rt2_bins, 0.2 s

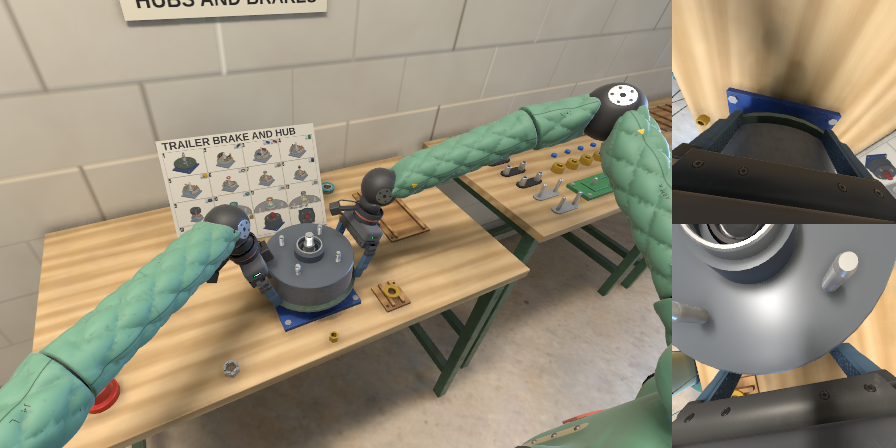R 684 136 73, -2 33 -94, 100 7 0, 110. L 670 343 72, 2 -34 -94, 100 7 0, 110. Base. Camera 98 456 757, 68 -33 -66, -39 -92 6

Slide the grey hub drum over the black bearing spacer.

0 129 126 127 128 128 128 0 128 130 128 128 128 128 0 128 128 128
